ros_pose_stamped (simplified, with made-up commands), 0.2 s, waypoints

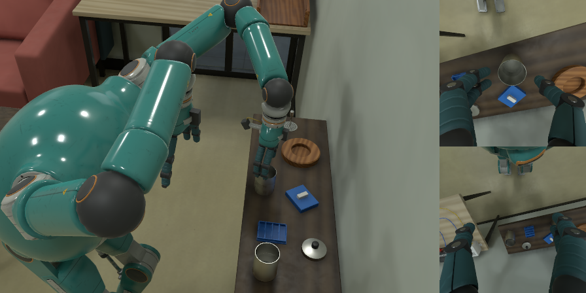R 303 -31 297, 0 0 -100, 0 100 0, 126, tips 0 -75 146, 12 74 147, -12 74 147. L 455 217 100, -1 0 -100, 11 99 0, 74, tips 0 46 146, 12 -45 147, -12 -45 147. Base. Camera 582 -670 950, -21 71 -67, 95 31 3
right_pose: {position: {x: 0.3027, y: -0.0308, z: 0.2965}, orientation: {x: 0.000, y: 1.000, z: 0.000, w: 0.000}}
right_gripper: {position: 0.1261}
right_thumb: {thumb_x: 0.0000, thumb_y: -0.0749, thumb_z: 0.1456}
right_index: {index_x: 0.0115, index_y: 0.0736, index_z: 0.1467}
right_middle: {middle_x: -0.0115, middle_y: 0.0736, middle_z: 0.1467}
left_pose: {position: {x: 0.4552, y: 0.2173, z: 0.1002}, orientation: {x: -0.056, y: -0.998, z: 0.002, w: 0.003}}
left_gripper: {position: 0.0737}
left_thumb: {thumb_x: 0.0000, thumb_y: 0.0459, thumb_z: 0.1455}
left_index: {index_x: 0.0115, index_y: -0.0448, index_z: 0.1467}
left_middle: {middle_x: -0.0115, middle_y: -0.0448, middle_z: 0.1467}
base: {forward: 0.0000, left: 0.0000, turn_left: 0.000}

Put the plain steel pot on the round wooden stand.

right_pose: {position: {x: 0.3026, y: -0.0309, z: 0.2965}, orientation: {x: 0.000, y: 1.000, z: 0.000, w: 0.000}}
left_pose: {position: {x: 0.4566, y: 0.2154, z: 0.0926}, orientation: {x: 0.000, y: -1.000, z: 0.002, w: 0.003}}
left_gripper: {position: 0.0743}
left_thumb: {thumb_x: 0.0000, thumb_y: 0.0457, thumb_z: 0.1454}
left_index: {index_x: 0.0115, index_y: -0.0454, index_z: 0.1465}
left_middle: {middle_x: -0.0115, middle_y: -0.0454, middle_z: 0.1465}
base: {forward: 0.0005, left: -0.0006, turn_left: 0.001}
